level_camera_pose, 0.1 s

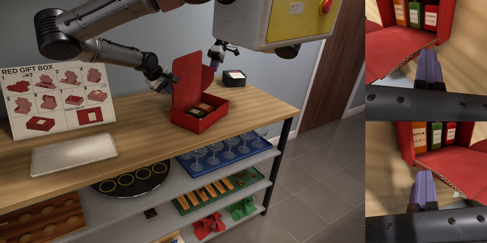R 162 426 1230, -28 80 -54, -36 -61 -71, 0. L -52 426 958, 47 80 38, -62 60 -51, 0. Base. Camera 622, 1 52 86, 100 -2 0
R541607557472580446464439429000 L487607489547580538438560449000 B500500500

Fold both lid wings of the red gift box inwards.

R531607559480580443473439425000 L483607498551579532432561458001
